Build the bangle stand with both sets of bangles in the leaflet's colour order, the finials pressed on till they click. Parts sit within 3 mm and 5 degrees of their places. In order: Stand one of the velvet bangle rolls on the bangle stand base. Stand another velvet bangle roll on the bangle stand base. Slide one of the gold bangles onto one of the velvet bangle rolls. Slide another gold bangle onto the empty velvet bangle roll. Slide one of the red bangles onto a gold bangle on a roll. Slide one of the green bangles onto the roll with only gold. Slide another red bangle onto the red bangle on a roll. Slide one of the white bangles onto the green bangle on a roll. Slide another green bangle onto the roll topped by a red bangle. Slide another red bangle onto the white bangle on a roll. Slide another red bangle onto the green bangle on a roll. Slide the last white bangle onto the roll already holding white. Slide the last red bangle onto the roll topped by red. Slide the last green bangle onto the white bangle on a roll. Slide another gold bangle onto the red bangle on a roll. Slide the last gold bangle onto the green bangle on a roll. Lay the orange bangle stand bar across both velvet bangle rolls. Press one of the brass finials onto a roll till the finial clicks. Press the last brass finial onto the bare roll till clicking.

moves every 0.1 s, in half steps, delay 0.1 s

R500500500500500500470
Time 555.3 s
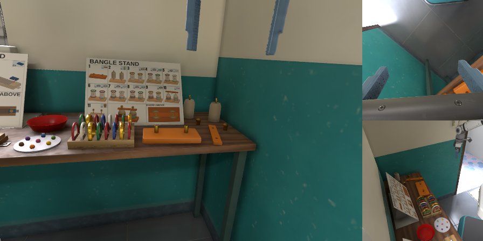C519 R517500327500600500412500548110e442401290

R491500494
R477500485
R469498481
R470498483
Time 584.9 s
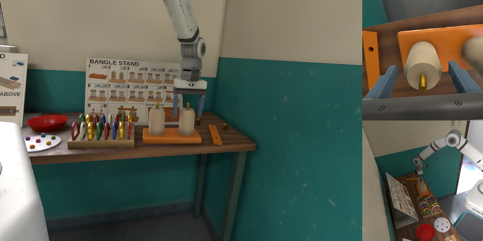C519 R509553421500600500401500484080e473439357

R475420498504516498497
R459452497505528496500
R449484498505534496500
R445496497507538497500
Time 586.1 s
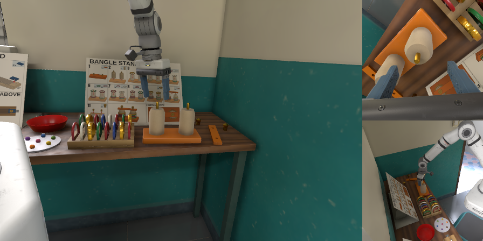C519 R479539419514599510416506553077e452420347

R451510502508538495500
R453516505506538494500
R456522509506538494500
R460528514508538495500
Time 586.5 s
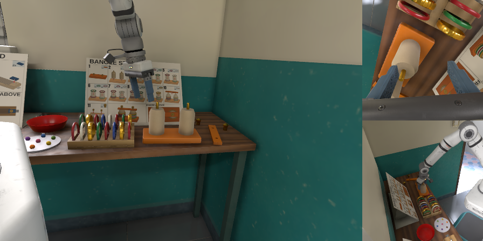C519 R469542420520597510434506575077e445420348

R463532516508538495500
R465534517508536495500
R466536519508536495500
R466534519508536495500
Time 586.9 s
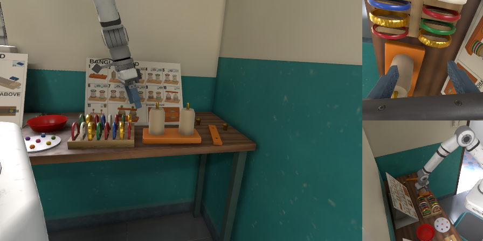C519 R460549423526596509458503591077e440424354

R471530515505530496500
R478522512504522498500
R488512507504514498500
hold
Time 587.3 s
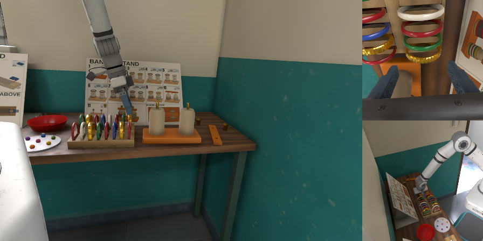C519 R455555426530595507477501597077e435430360

R500500500
hold
hold
hold
R498516499
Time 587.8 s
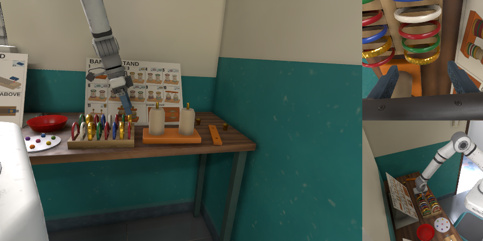C519 R455555427531595507478500598077e435430360

R498534499
R500546500499500502500
R500548500
R501542498
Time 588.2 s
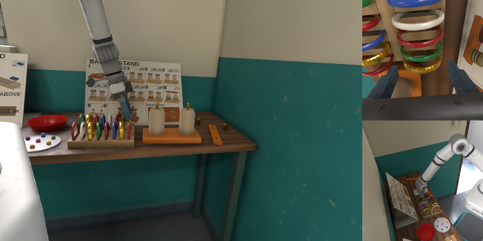C519 R455561426530595507478500598077e435434363

R498532499
R500518500
R500510500
hold
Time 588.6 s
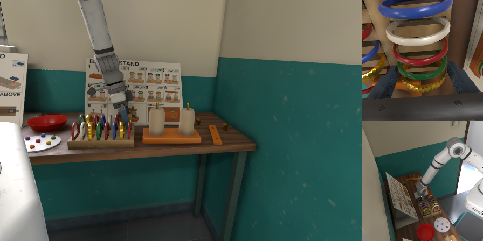C519 R455569426530595506478500598077e435438367

hold
R500498500500500500487
hold
hold
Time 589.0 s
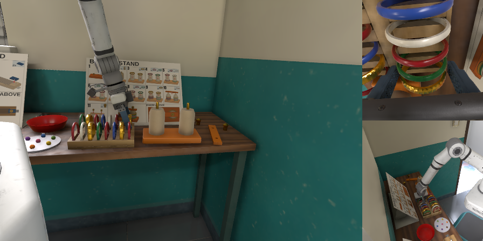C519 R455569426530595506478500598076e435439367

hold
R498496499
R498476499
R500450500
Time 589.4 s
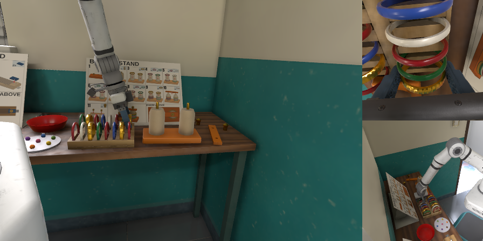C519 R455568426530595506478500598067e435438367

R501420498
R501404498502502501500
R505408496507508512500
R510424492509514523500
